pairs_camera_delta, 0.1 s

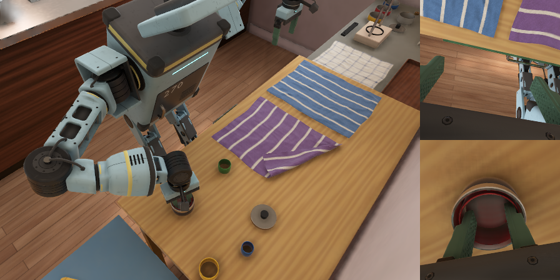R -94 207 934, -2 63 78, -89 35 -30, 37. L 293 -415 1108, -1 63 78, -68 57 -47, 110. Base. Camera 1745, 1 -63 -78

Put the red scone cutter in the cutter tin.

R: grip=-10 | L: position x=+0 y=+0 z=+0 | base forward=+0 left=+0 turn_left=+0.0
